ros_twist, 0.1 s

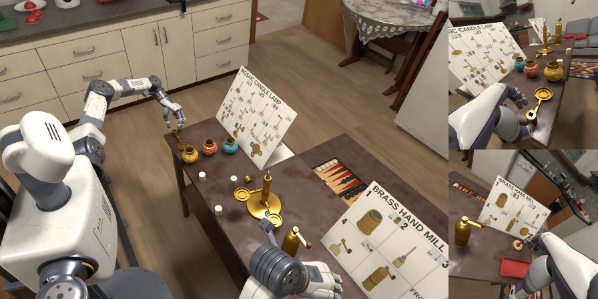R 600 -291 311, 0 0 -100, 100 0 0, 96, tips 15 -12 123, 21 106 124, 4 106 125, -13 107 122, -28 104 102. L 358 637 51, -7 -47 -88, -89 43 -16, 39, tips 15 -20 124, 24 -74 126, 6 -74 125, -10 -40 66, -22 -39 60. Base. Camera 360 -503 1044, 15 68 -72, 98 -21 0

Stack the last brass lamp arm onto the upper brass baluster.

right_twist: {linear: {x: 0.000, y: 0.000, z: 0.000}, angular: {x: 0.00, y: 0.00, z: 0.00}}
right_gripper: {position: 0.096}
right_thumb: {thumb_x: 0.000, thumb_y: 0.000, thumb_z: 0.000}
right_index: {index_x: 0.000, index_y: 0.000, index_z: 0.000}
right_middle: {middle_x: 0.000, middle_y: 0.000, middle_z: 0.000}
right_ring: {ring_x: 0.000, ring_y: 0.000, ring_z: 0.000}
right_little: {little_x: 0.000, little_y: 0.000, little_z: 0.000}
left_twist: {linear: {x: -0.007, y: -0.033, z: -0.054}, angular: {x: 0.00, y: 0.00, z: 0.00}}
left_gripper: {position: 0.030}
left_thumb: {thumb_x: 0.000, thumb_y: -0.010, thumb_z: 0.000}
left_index: {index_x: 0.000, index_y: 0.020, index_z: 0.000}
left_middle: {middle_x: 0.000, middle_y: 0.010, middle_z: 0.000}
left_ring: {ring_x: 0.000, ring_y: 0.000, ring_z: 0.000}
left_little: {little_x: 0.000, little_y: 0.000, little_z: 0.000}
cmd_vel: {linear: {x: 0.000, y: 0.000}, angular: {z: 0.00}}
